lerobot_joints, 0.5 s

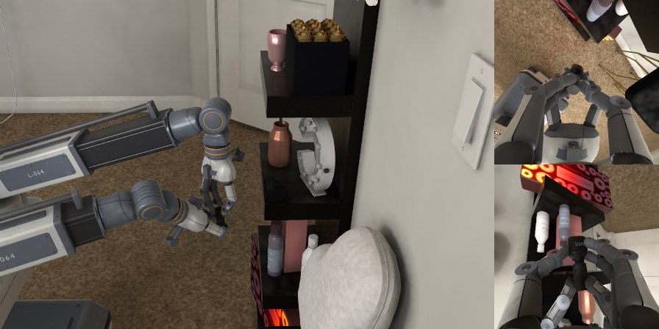R joints -16 100 46 21 -55 -119, 632 76 207, 58 48 -66, -64 77 0, 20, tips 0 -19 145, 12 18 146, -12 19 146. L joints -8 110 203 2 -108 142, 637 82 257, 2 -4 -100, 69 -72 4, 6, tips 0 11 145, 12 -8 145, -12 -16 147. Torso joints 186. Camera 677 -922 967, 2 86 -50, 100 -2 0
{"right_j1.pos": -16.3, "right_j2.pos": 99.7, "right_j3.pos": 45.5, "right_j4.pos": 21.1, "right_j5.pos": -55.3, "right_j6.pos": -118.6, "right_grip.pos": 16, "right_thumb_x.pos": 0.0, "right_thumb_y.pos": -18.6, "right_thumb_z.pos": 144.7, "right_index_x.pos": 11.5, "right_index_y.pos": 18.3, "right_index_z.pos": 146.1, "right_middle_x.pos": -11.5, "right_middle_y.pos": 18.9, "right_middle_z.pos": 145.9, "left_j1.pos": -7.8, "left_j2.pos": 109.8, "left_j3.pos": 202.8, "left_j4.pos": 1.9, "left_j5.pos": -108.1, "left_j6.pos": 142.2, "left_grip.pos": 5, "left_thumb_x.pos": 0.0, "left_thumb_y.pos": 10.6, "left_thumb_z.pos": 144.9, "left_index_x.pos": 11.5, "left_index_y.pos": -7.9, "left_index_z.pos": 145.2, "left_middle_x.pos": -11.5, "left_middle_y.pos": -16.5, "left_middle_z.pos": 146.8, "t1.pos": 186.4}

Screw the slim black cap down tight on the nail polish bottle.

{"right_j1.pos": -16.3, "right_j2.pos": 99.7, "right_j3.pos": 45.9, "right_j4.pos": 21.2, "right_j5.pos": -55.3, "right_j6.pos": -118.6, "right_grip.pos": 4, "right_thumb_x.pos": 0.0, "right_thumb_y.pos": 4.4, "right_thumb_z.pos": 134.5, "right_index_x.pos": 11.5, "right_index_y.pos": 0.5, "right_index_z.pos": 139.3, "right_middle_x.pos": -11.5, "right_middle_y.pos": -1.6, "right_middle_z.pos": 137.3, "left_j1.pos": -8.2, "left_j2.pos": 109.8, "left_j3.pos": 200.7, "left_j4.pos": 1.9, "left_j5.pos": -108.2, "left_j6.pos": 78.2, "left_grip.pos": 0, "left_thumb_x.pos": 0.0, "left_thumb_y.pos": -13.4, "left_thumb_z.pos": 132.1, "left_index_x.pos": 11.5, "left_index_y.pos": 6.1, "left_index_z.pos": 139.2, "left_middle_x.pos": -11.5, "left_middle_y.pos": 6.6, "left_middle_z.pos": 136.8, "t1.pos": 186.4}
